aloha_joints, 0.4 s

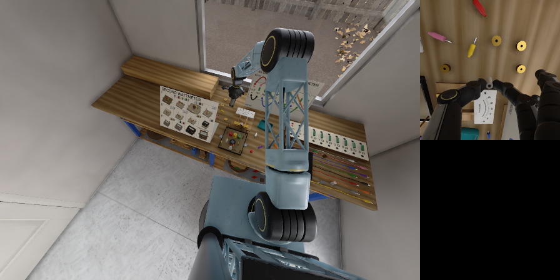R joints -10 55 8 82 -12 40 33, 829 194 836, 6 -1 -100, 98 -17 6, 10, tips 0 -19 175, 30 101 173, 0 14 178, -30 106 171. Torso joints 530. Base. Camera 5 216 1664, 48 10 -87, 20 -98 0
[-0.167, 0.963, 0.137, 1.437, -0.205, 0.702, 0.571, 0.07, 0.000, -0.019, 0.175, 0.030, 0.101, 0.173, 0.000, 0.014, 0.178, -0.030, 0.106, 0.171, 0.530, 0.000, 0.000, 0.000]

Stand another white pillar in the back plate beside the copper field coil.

[-0.168, 0.795, 0.118, 1.753, -0.205, 0.561, 0.676, 0.00, 0.000, -0.015, 0.174, 0.030, 0.101, 0.173, 0.000, 0.007, 0.175, -0.030, 0.111, 0.168, 0.529, 0.000, 0.000, 0.000]
